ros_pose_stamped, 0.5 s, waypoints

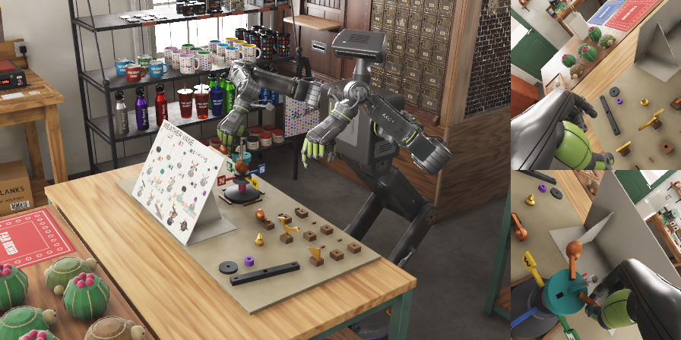R 490 -145 184, 7 -10 -99, 91 41 2, 0, tips 15 37 125, 16 56 126, 6 45 66, -10 42 59, -21 41 53. L 483 322 315, -1 -1 -100, -99 17 0, 39, tips 15 -9 124, 15 -84 126, 6 -44 74, -10 -40 66, -21 -39 60. Base. Camera 1490 1497 1008, -50 -75 -42, -83 56 0
right_pose: {position: {x: 0.4897, y: -0.1452, z: 0.1845}, orientation: {x: 0.541, y: 0.839, z: -0.025, w: 0.056}}
right_gripper: {position: 0.0000}
right_thumb: {thumb_x: 0.0149, thumb_y: 0.0371, thumb_z: 0.1246}
right_index: {index_x: 0.0160, index_y: 0.0558, index_z: 0.1261}
right_middle: {middle_x: 0.0065, middle_y: 0.0446, middle_z: 0.0662}
right_ring: {ring_x: -0.0100, ring_y: 0.0421, ring_z: 0.0587}
right_little: {little_x: -0.0214, little_y: 0.0411, little_z: 0.0531}
left_pose: {position: {x: 0.4831, y: 0.3217, z: 0.3145}, orientation: {x: 0.644, y: -0.765, z: 0.001, w: 0.004}}
left_gripper: {position: 0.0394}
left_thumb: {thumb_x: 0.0149, thumb_y: -0.0092, thumb_z: 0.1242}
left_index: {index_x: 0.0154, index_y: -0.0836, index_z: 0.1256}
left_middle: {middle_x: 0.0063, middle_y: -0.0435, middle_z: 0.0743}
left_ring: {ring_x: -0.0099, ring_y: -0.0403, ring_z: 0.0662}
left_little: {little_x: -0.0212, little_y: -0.0393, little_z: 0.0599}
base: {forward: 0.0000, left: 0.0000, turn_left: 0.000}

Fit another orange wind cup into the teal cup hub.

right_pose: {position: {x: 0.5089, y: -0.1259, z: 0.1835}, orientation: {x: 0.249, y: 0.967, z: -0.003, w: 0.057}}
right_gripper: {position: 0.0003}
right_thumb: {thumb_x: 0.0169, thumb_y: 0.0512, thumb_z: 0.1197}
right_index: {index_x: 0.0183, index_y: 0.0422, index_z: 0.1207}
right_middle: {middle_x: 0.0065, middle_y: 0.0446, middle_z: 0.0630}
right_ring: {ring_x: -0.0099, ring_y: 0.0426, ring_z: 0.0566}
right_little: {little_x: -0.0217, little_y: 0.0420, little_z: 0.0513}
left_pose: {position: {x: 0.4832, y: 0.3219, z: 0.3144}, orientation: {x: 0.644, y: -0.765, z: 0.001, w: 0.005}}
left_gripper: {position: 0.0393}
left_thumb: {thumb_x: 0.0155, thumb_y: -0.0091, thumb_z: 0.1246}
left_index: {index_x: 0.0154, index_y: -0.0838, index_z: 0.1256}
left_middle: {middle_x: 0.0063, middle_y: -0.0436, middle_z: 0.0739}
left_ring: {ring_x: -0.0099, ring_y: -0.0403, ring_z: 0.0663}
left_little: {little_x: -0.0210, little_y: -0.0394, little_z: 0.0600}
